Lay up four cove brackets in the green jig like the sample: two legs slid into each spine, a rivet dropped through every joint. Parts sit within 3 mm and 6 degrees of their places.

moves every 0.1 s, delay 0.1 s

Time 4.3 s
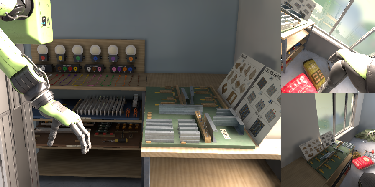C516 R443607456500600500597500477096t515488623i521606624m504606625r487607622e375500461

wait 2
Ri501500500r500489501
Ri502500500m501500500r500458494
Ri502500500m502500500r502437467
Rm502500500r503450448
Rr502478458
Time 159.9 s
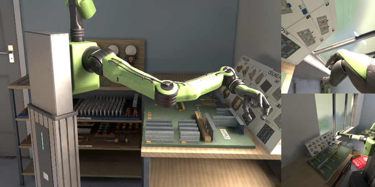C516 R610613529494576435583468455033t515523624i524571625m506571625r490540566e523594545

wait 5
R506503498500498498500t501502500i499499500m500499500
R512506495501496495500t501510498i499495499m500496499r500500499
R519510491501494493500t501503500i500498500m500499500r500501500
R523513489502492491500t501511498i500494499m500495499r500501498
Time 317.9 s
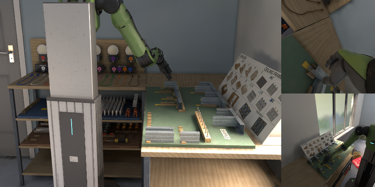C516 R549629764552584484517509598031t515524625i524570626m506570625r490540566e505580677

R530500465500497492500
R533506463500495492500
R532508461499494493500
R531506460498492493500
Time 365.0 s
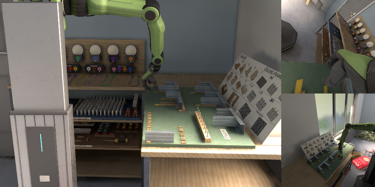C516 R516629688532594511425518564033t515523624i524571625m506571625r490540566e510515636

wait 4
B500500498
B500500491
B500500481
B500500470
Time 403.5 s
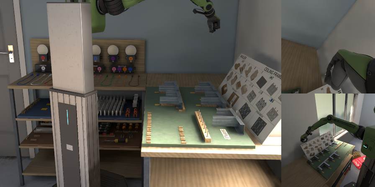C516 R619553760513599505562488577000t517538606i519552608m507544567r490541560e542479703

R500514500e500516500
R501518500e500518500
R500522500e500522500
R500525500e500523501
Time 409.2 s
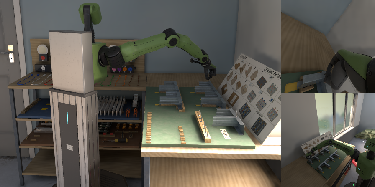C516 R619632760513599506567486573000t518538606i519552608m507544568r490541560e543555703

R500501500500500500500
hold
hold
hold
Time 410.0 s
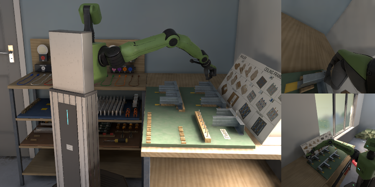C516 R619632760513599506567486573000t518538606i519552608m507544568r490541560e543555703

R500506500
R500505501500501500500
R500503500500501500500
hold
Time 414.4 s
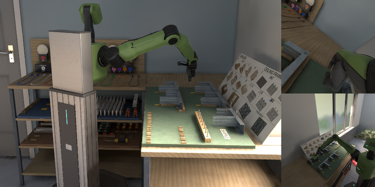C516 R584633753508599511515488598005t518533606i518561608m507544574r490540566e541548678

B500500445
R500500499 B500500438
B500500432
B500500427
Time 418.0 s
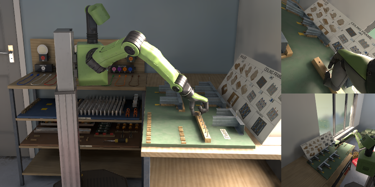C516 R573643613514599498593488534005t518533606i518561608m507544574r490540566e491550595

hold
Rt500504500i501496500
Ri501495500
Rt500504500
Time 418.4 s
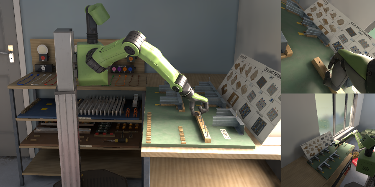C516 R573643613514599498593488534003t518534606i518561608m507544574r490540566e491550595

Ri500495500
Ri500495500
Rt499501500i500495500
Rt500502500
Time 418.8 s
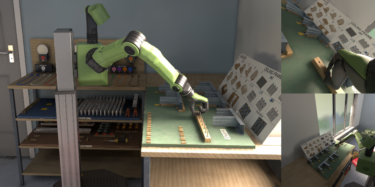C516 R573643613514599498593488535000t518538606i519554608m507544574r490540566e491550595

Rt500500499i500499499m500500499
Rt501501498i501498498m500500497r500500498
Rr500500497
Rt500503499i500496499m500500497
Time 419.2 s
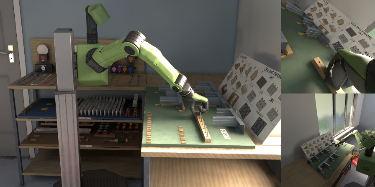C516 R573643613514599498593488535000t518537606i519552607m507544572r490540565e491550595

Ri500497499m500500497r500500497
Rm500500497r500500497
Rt500503499m500500497
Rm500500497r500501498
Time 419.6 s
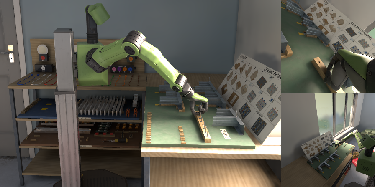C516 R573643613514599498593488535000t517538606i519551608m507544568r490540560e491550595

R500499500
R500494500500496500500
R500488501500492500500
R500480501500488500500
R502476499500486500500
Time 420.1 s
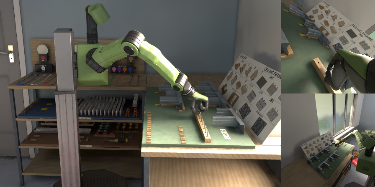C516 R573640613514599499591488540000t517538606i519551608m507544566r490541559e490549594

R511479488499496501500
R522486477499508502500
R527490473500515502500
R529490474500517501500
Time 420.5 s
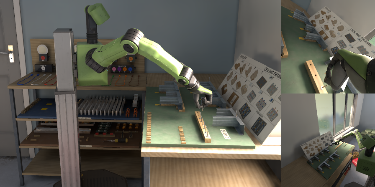C516 R578632608513599499589489545000t517538606i519551608m507544566r490541559e490547596

R529489476500517499500
R528488480500516498500
R523490485500512498500
R517493490500508499500
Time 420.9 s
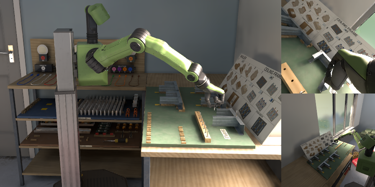C516 R588628598512599496596489524000t517538606i519551608m507544566r490541559e498547602

R509496495500504499500
hold
hold
hold
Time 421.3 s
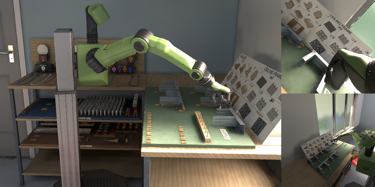C516 R594625595513599495598488514000t517538606i519551608m507544566r490541559e501548605

hold
Rt501503499
R500500500
R500500499500500500500
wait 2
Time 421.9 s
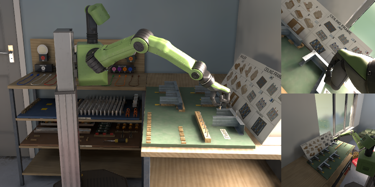C516 R594625594513599495598488514000t518538606i519551608m507544566r490541559e501548605

hold
R500500501 B500500503
B500500511
B500500524
R501500502 B500500537
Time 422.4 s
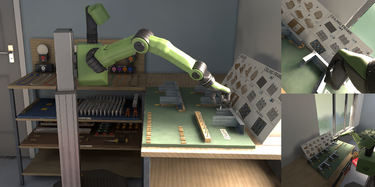C516 R595625596513599495598488515000t518538606i519552608m507544566r490541559e502548606

B500500549
R501500502 B500500558
B500500566
R500500501 B500500571
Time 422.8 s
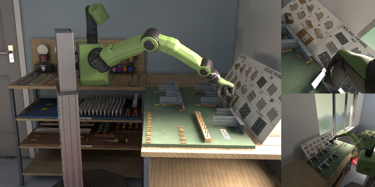C516 R607625622513599497595488529000t518538606i519552608m507544566r490541559e513548619

R500500501 B500500575
B500500577
R500499501 B500500577
B500500573
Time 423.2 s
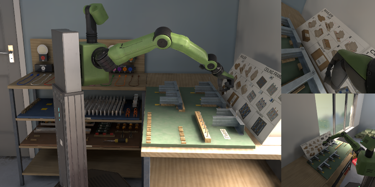C516 R619625666514599500586488549000t518538606i519552608m507544566r490541559e528548642

B500500568
B500500562
B500500553
R500500499 B500500542
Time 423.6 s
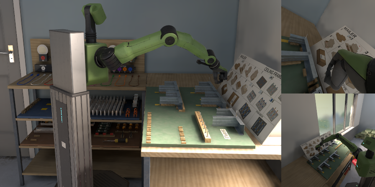C516 R621625709513599503574488566000t518538606i519552608m507544566r490541559e537548666

R500500498 B500500530
B500500518
R500500498
R500499498
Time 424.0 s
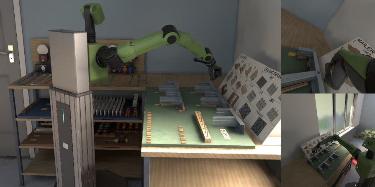C516 R618625729513599504568488573000t518538606i519552608m507544566r490541559e539548678

hold
hold
hold
hold
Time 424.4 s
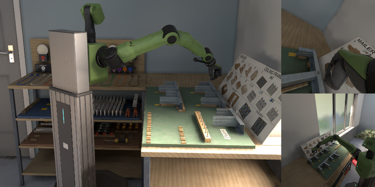C516 R618625728513599504567488573000t518538606i519552608m507544566r490541559e539548678

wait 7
R500500501
hold
hold
Rt501504498
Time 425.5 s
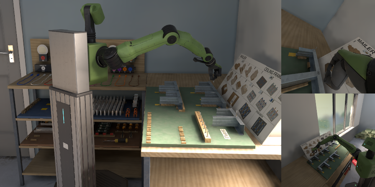C516 R618625728513599504568488573000t518538606i519552608m507544566r490541559e539548678

R499500501
R498502504499499500500
R498504508497498499500
R497506510496497499500
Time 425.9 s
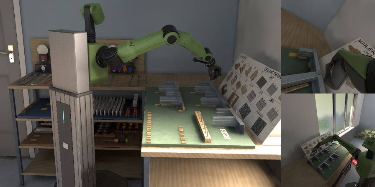C516 R618626729513599503567489574000t518538606i519552608m507544566r490541559e539548678

R497506510496498499500
R498508506
R499510502499502500500
R500509500500502500500
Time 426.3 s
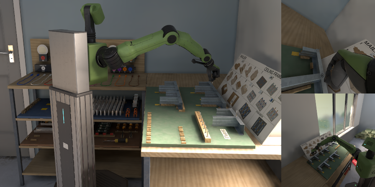C516 R617629732514599499565492575000t518538606i519552608m507544566r490541559e539549683

R500507500500502499500
hold
hold
hold
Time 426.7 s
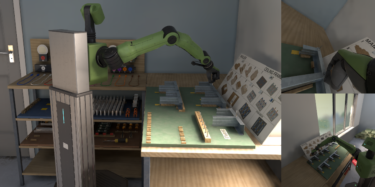C516 R617632732515599499567491574000t518538606i519552608m507544566r490541559e540550684

hold
R500500500
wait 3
R500500499501501500500
R500500499502502500500
R499500499502502499500
R499500499
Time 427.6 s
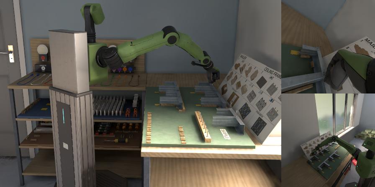C516 R617632732515599499568490573000t518538606i519552608m507544566r490541559e540550683

R500500499501501500500
R500500500
hold
hold
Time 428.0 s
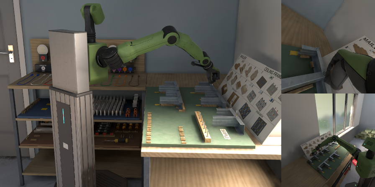C516 R617632732515599501569489571000t518538606i519552608m507544566r490541559e540550682

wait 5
R500500501499499500500
hold
hold
hold
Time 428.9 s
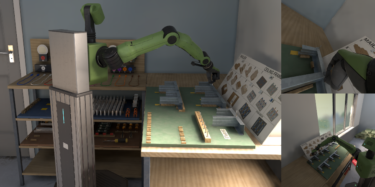C516 R617632732515599500569489572000t518538606i519552608m507544566r490541559e540550683

R500502500500500501500
R500503500
R500503500500501500500
R500501500
R500500500500500500500
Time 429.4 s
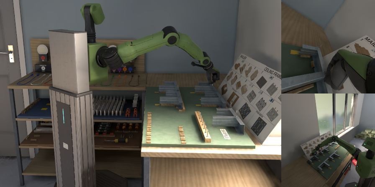C516 R617633732515599500569490572000t518538606i519552608m507544566r490541559e540550684

hold
hold
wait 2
R499503500500501500500
R499507500500502500500
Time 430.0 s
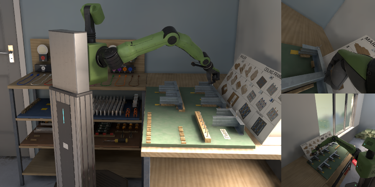C516 R617633732515599500569490571000t518538606i519552608m507544566r490541559e540550684

hold
hold
R500500500
hold
Rt501502499
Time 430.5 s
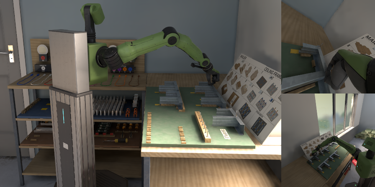C516 R617635732515599499570490570000t518538606i519552608m507544566r490541559e540551684

Rt500501500i500499500
Rt500499500i500501500
Rt500498500i500502500
Rt500496500i500503500
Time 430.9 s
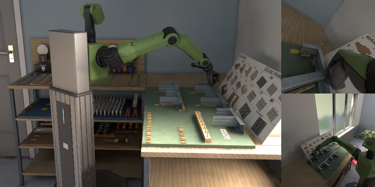C516 R617635732515599499570490570000t518537606i519553608m507544566r490541559e540551684

Rt500496500i499504500
Rt500496500i499507500m500500504r500499503
Rt499499500m500500506r500499505
Rm500500502r500499505
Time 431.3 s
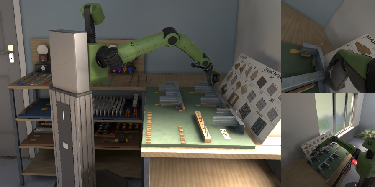C516 R617635732515599499570490570002t518533606i518557608m507544567r490541560e540551684

Rm499500502r500500504
Rm499500502
Rm500499503
R500498500m500500502
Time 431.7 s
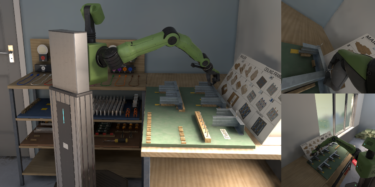C516 R617635732515599499570490570004t517533606i518561608m506543572r490540566e540551684

R500494500500498500500m500500502
R500487500500497500500
R500478500500495500500
R497473501500493500500
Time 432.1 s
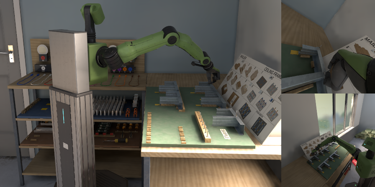C516 R617631732514599500568490573004t517533606i518561608m506543574r490540566e540550683

R482485505501491500500
R467502510501491501500
R458513511502492501500
R456516511502494501500
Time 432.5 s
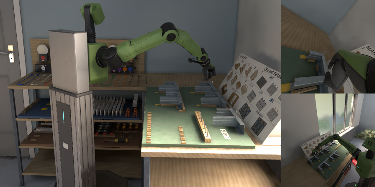C516 R608627735514599503558489581004t517533606i518561608m506543574r490540566e538545679

R461514509502495501500
R471508506501496501500
R484504503
hold
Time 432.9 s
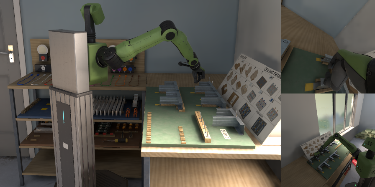C516 R593632739513599506553488584004t517533606i518561608m506543574r490540566e536542674

hold
hold
hold
hold
B500500494
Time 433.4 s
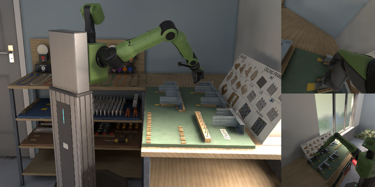C516 R593633739512599506553488584004t517533606i518561608m506543574r490540566e536542674

B500500484
B500500471
R500500498 B500500460
B500500450
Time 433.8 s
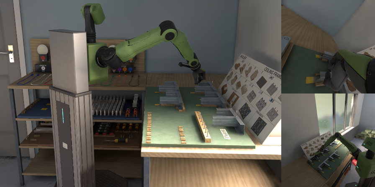C516 R595633731513599506556488582004t517533606i518561608m506543574r490540566e535542669

B500500441
R500499499 B500500434
B500500429
B500500425
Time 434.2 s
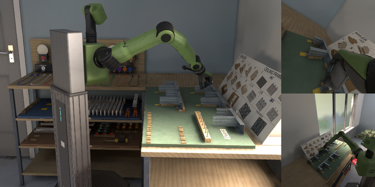C516 R598633700513599504570488571004t517533606i518561608m506543574r490540566e529543649

B500500422
R499500500 B500500422
B500500424
B500500426
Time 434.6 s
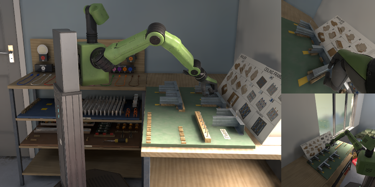C516 R594633658514599501584488553004t517533606i518561608m506543574r490540566e515543624

B500500431
B500500438
B500500446
B500500456
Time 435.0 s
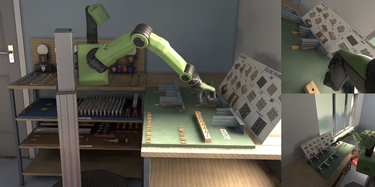C516 R583633622514599498593488534004t517533606i518561608m506543574r490540566e498543605

R501499501 B500500467
R501499502 B500500478
B500500489
R500500502
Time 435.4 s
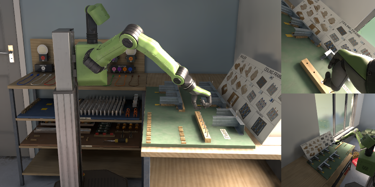C516 R574632605514599496596488524004t517533606i518561608m506543574r490540566e488542597

hold
hold
hold
R500500500500500500500
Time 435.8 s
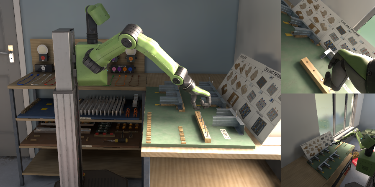C516 R574633605513599496596488524004t517533606i518561608m506543574r490540566e487542597

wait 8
R498500497500499500500
R496499495500498500500
R496499495500497500500
R496499496500497500500
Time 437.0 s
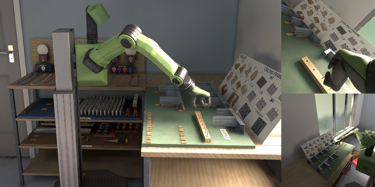C516 R573633604514599496596488525004t517533606i518561608m506543574r490540566e486543596

R498499497
hold
hold
hold
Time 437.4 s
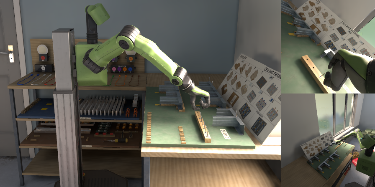C516 R572632602514599497595488528004t517533606i518561608m506543574r490540566e485544594

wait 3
R500505501500502500500
R500510501500505500500
R500516500500507500500
R501519500500509500500
